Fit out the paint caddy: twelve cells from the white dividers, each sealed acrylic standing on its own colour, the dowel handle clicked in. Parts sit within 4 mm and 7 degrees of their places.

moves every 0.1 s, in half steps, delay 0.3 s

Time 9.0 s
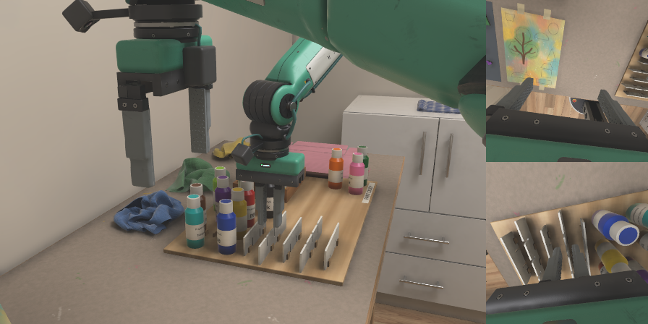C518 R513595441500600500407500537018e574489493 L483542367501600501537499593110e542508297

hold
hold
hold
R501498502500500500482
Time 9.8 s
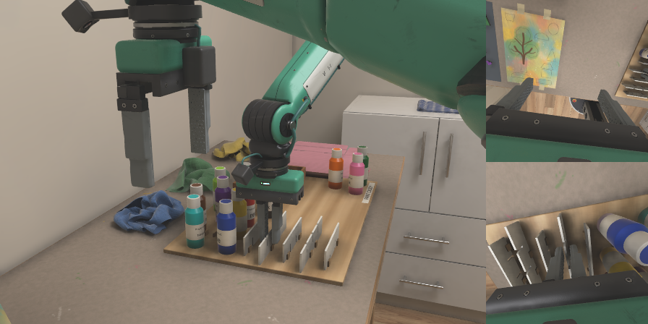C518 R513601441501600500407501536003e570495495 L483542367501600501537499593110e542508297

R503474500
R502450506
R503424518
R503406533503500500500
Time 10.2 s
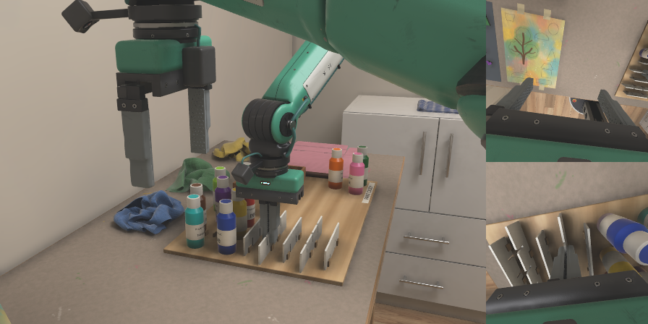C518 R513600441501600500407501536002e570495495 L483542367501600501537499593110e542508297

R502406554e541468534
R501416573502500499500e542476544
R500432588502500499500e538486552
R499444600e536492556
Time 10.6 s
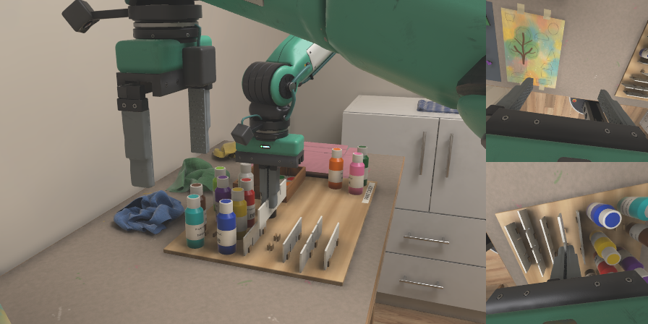C518 R513583446500600501407500536002e576489500 L483542367501600501537499593110e542508297

R500456604504500499500e527508568
R501466608e522522577
R499476610e522526571
R499478612502500499500e520534575
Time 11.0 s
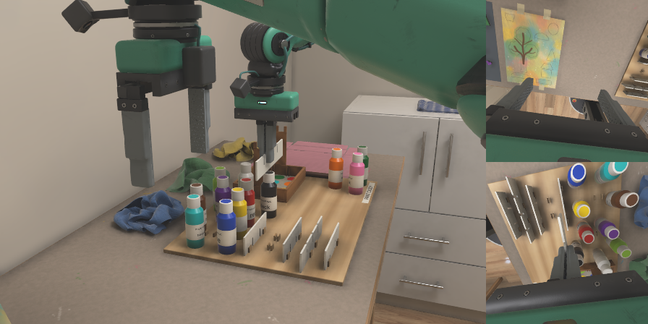C518 R512569466501600502407500537002e586484511 L483542367501600501537499593110e542508297

R500484611504500499500e519534567
R500488614e519538564
R500492611504500499500e517542561
R501494608e515534549
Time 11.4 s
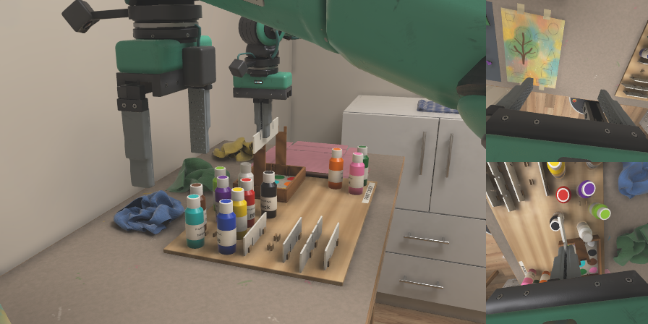C518 R511563490502600504407500536002e592490528 L483542367501600501537499593110e542508297

R501500586
R501508560
R501534527e493534523
R502564509e484546525
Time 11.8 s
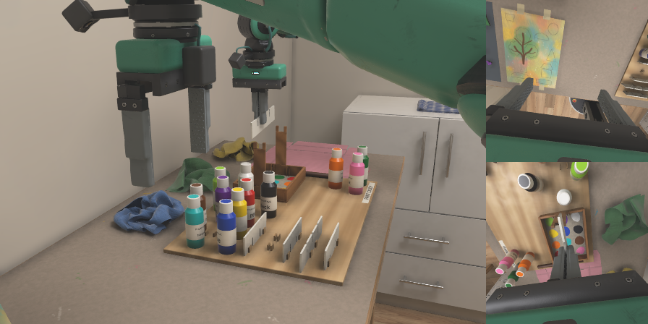C518 R511562514502600506407500537002e597497542 L483542367501600501537499593110e542508297

R501590502
R503598500
R504584499
R503560498500500500500
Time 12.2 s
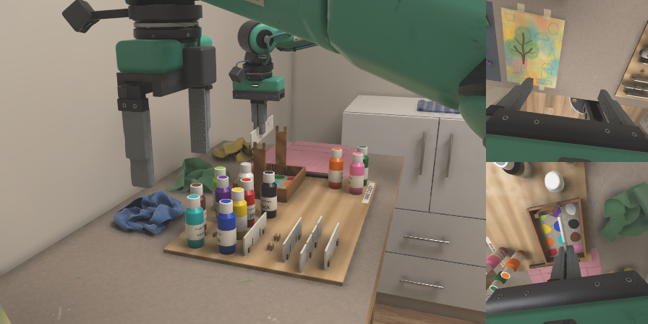C518 R510572519502600506407500537002e597504547 L483542367501600501537499593110e542508297

R502530499
hold
R503498500
hold
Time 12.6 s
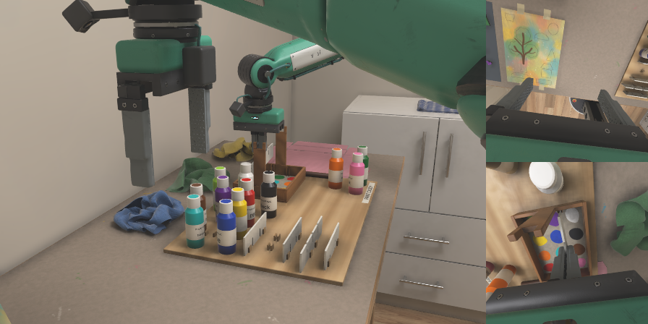C518 R510589519503600506407500537002e594511550 L483542367501600501537499593110e542508297

hold
R504502502
R507506502503500500500
R507508502
R503508500
R502508499
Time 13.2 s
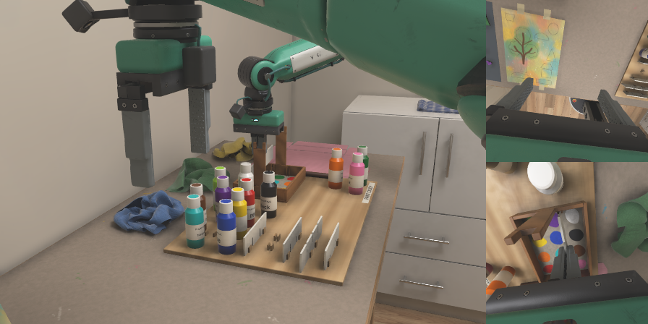C518 R510590519502600506407500537002e594512551 L483542367501600501537499593110e542508297

R499508496
R499508496
R502508499498500501500
R503508500e497502500
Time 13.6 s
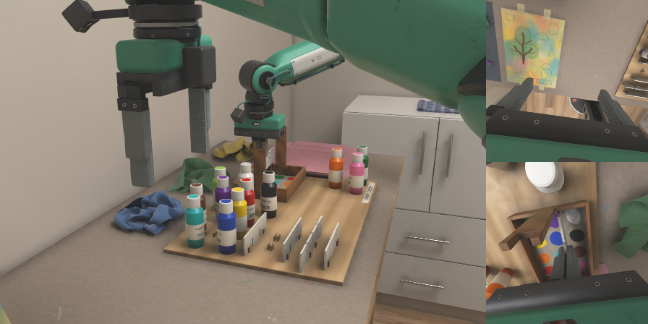C518 R511592519502600507407499537002e594512551 L483542367501600501537499593110e542508297

R504508502497500502500e498502501
R503508500496500501500
R503510500494500502500
R502510503
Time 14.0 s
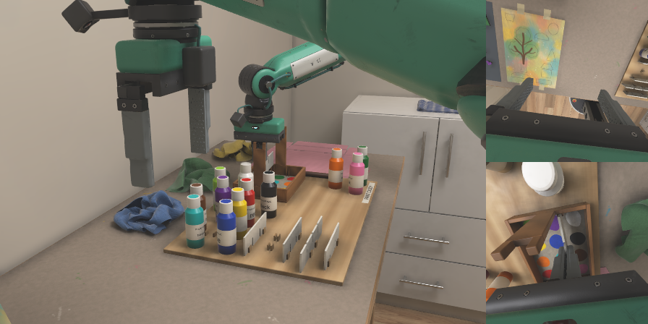C518 R511594519502600507407499537002e593513551 L483542367501600501537499593110e542508297

R504510502497500502500
R503510500496500501500
R503510500
R503510500498500501500
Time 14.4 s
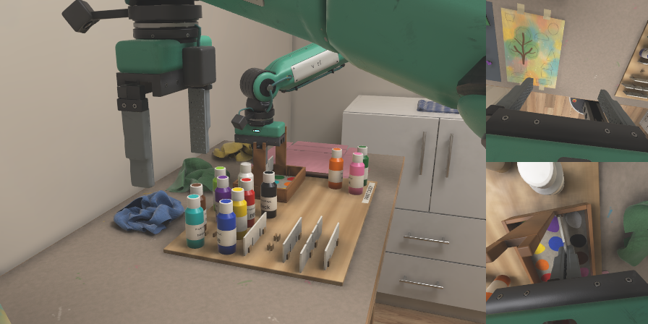C518 R511596519501600504407499536002e594514552 L483542367501600501537499593110e542508297

R503506500
R503500500498500501500
hold
hold
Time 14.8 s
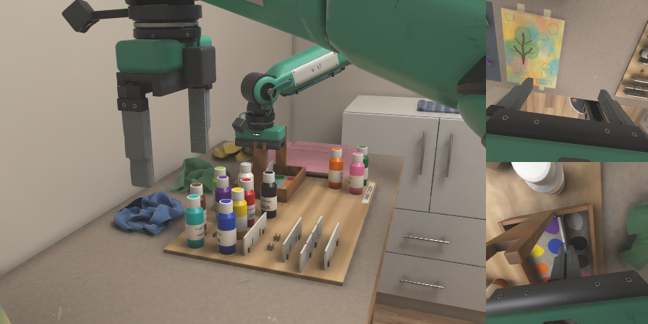C518 R511599519500600501407500537002e594516553 L483542367501600501537499593110e542508297

R501500502500500500516
hold
hold
hold
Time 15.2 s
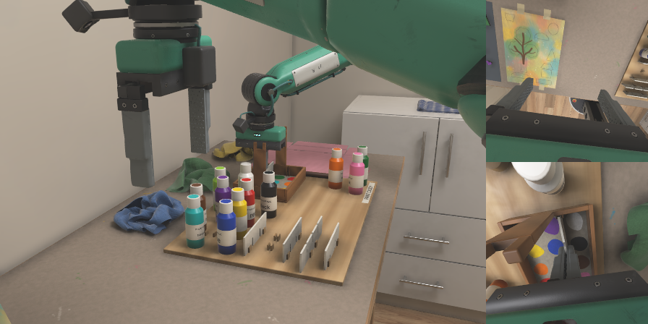C518 R511599519500600501407499537002e594516554 L483542367501600501537499593110e542508297

R503490500
R503470500
R502446499
R502422496
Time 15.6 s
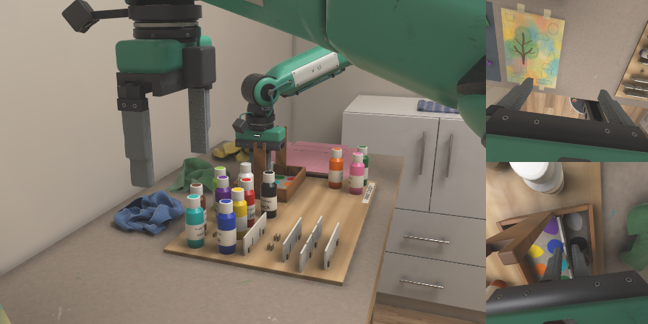C518 R511599519500600501407500537018e594517554 L483542367501600501537499593110e542508297

R506406488e511462484
R510402470e510456477
R512410447e502458473
R518430425e494462469
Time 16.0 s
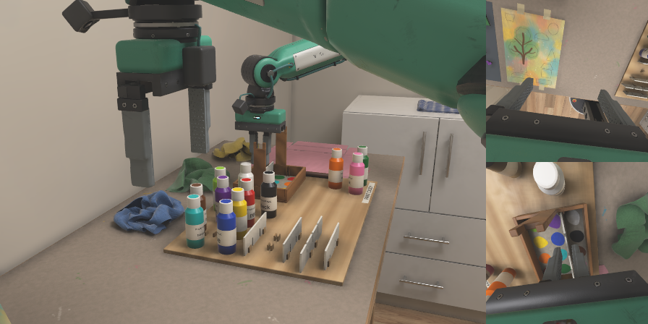C518 R511586518500600501407499536018e596513553 L483542367501600501537499593110e542508297

R521448413e490464465
R524466403e483470462
R524476400e479472460
R524486398e477474457
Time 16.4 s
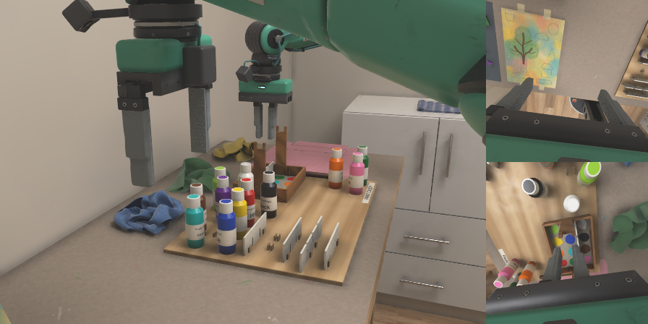C518 R514569505500600501407499537018e598503548 L483542367501600501537499593110e542508297

R526494396e474478454
R525496395e472480451
R524498398e471480449
R524498398e470482445
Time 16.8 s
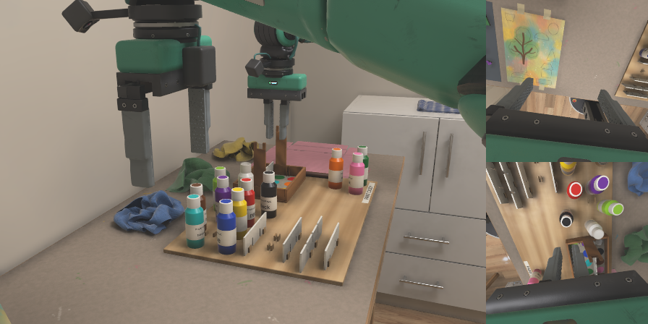C518 R519565483500600501407499537018e595496539 L483542367501600501537499593110e542508297

R524504398e469484441
R524514400e466490440
R523530406e463496440
R521552416e459506443
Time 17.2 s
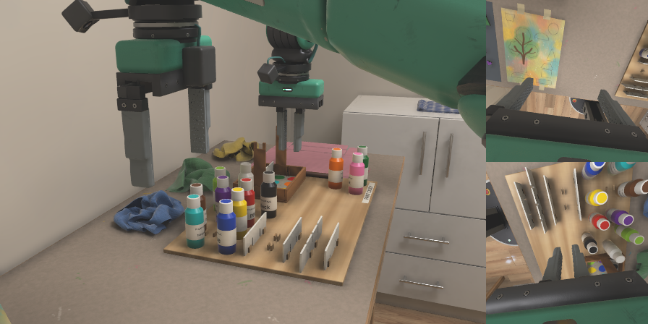C518 R524565460500600501407499537018e589491527 L483542367501600501537499593110e542508297

R518572432e456516450
R514588453e457524460
R508588471e460528471
R505570486497502500500e469526483
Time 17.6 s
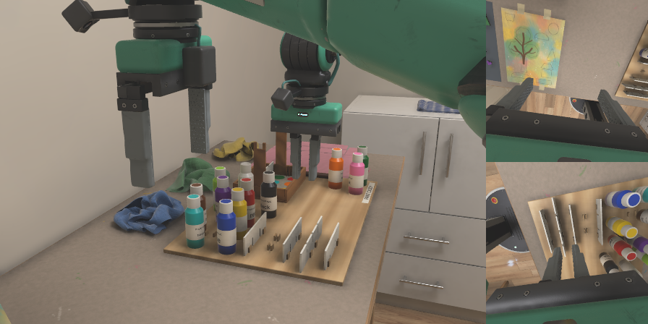C518 R528574440500600501407499537018e582489514 L483542366501600501537499593110e542508297

R505544496
R504520502
hold
hold
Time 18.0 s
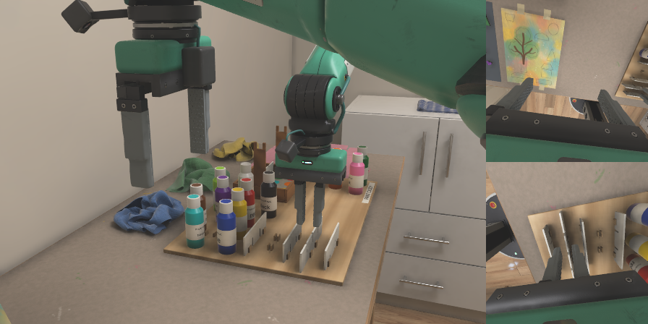C518 R529591434500600500407500537018e573494507 L483542367501600501537499593110e542508297

R503516500501498502500
R503536500
R503540500
R501530502
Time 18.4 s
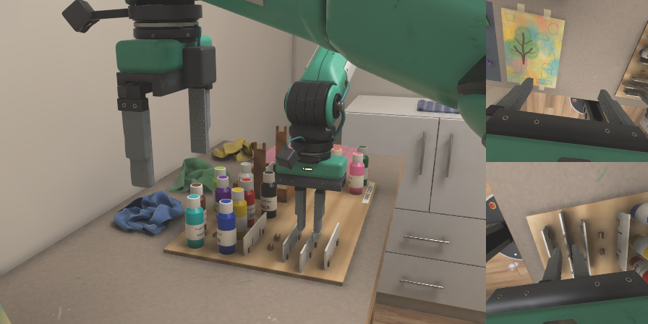C518 R529593434500600500407500537018e573495506 L483542367501600501537499593110e542508297

R504514502
hold
R503498500
hold
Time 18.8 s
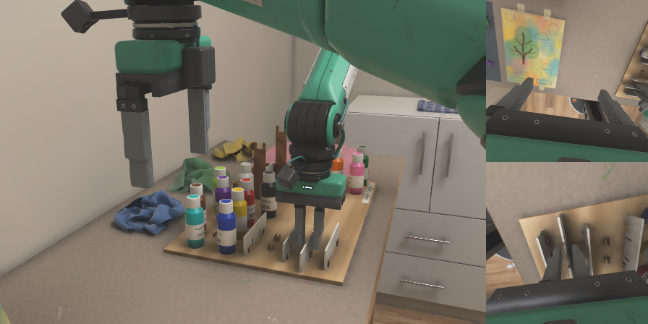C518 R529601434500600501407500537018e570498505 L483542367501600501537499593110e542508297

R501500502500500500482
hold
hold
R503498500
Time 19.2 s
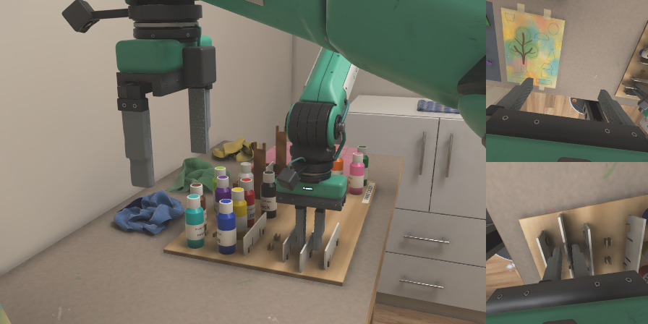C518 R530601434500600501407500537017e569498505 L483542367501600501537499593110e542508297

R503494500
R503476500
R502454506
R500430523
R499418541502500499500e538472536
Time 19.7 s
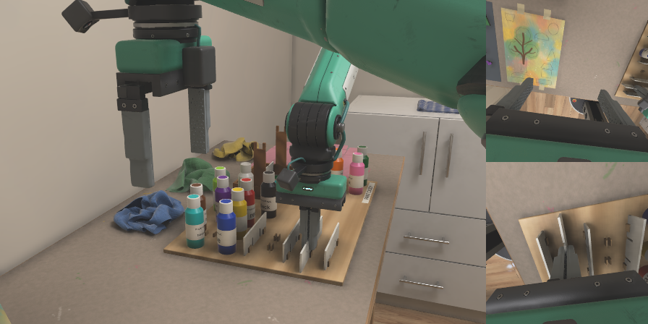C518 R530601434500600501407500537002e569498505 L483542367501600501537499593110e542508297

R496422564
R494436583503500500500
R492454597
R493468602503500498500
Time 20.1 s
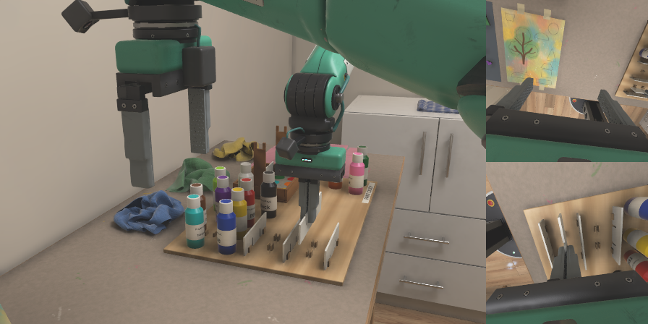C518 R529587439500600501407500537002e576493510 L483542367501600501537499593110e542508297

R493476605e538508559
R491482606503500500500e539508553
R491488606503500500500e537514555
R492494607e533520553
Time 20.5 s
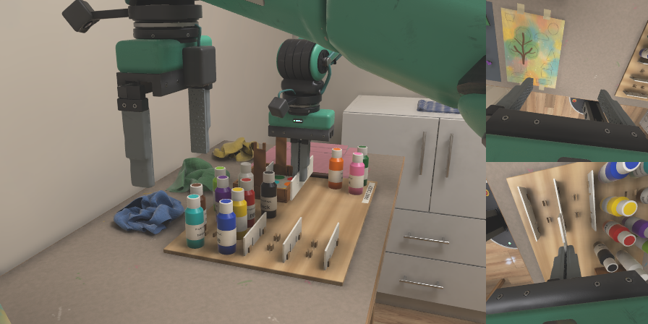C518 R527576459501600502407500537002e586493525 L483542367501600501537499593110e542508297

R492498607504500499500
R492498607
R491502606
R491510603503500500500e524524537
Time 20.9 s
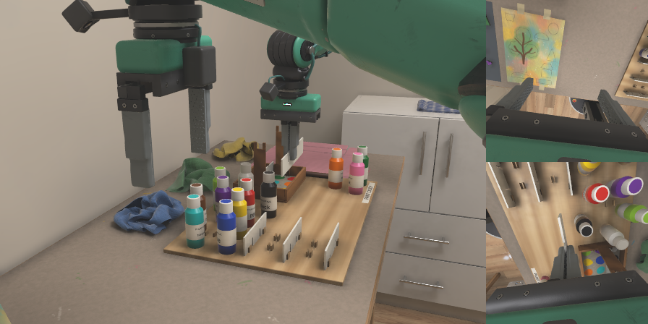C518 R524574482501600503407500536002e595495538 L483542367501600501537499593110e542508297

R493538589e510528530
R496562566504500499500e497544532
R499564538e488554530
R501550514
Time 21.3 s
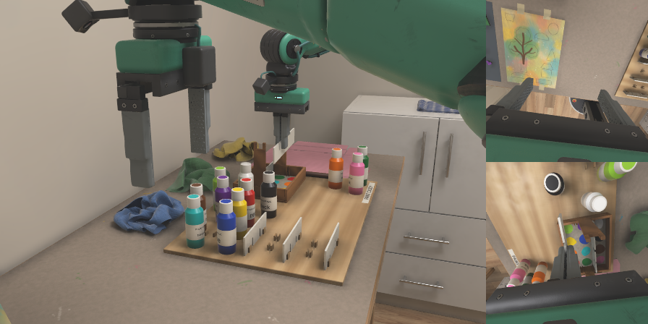C518 R522575505501600505407499537002e602500548 L483542367501600501537499593110e542508297

R502526503
L504496499
R502498499
hold
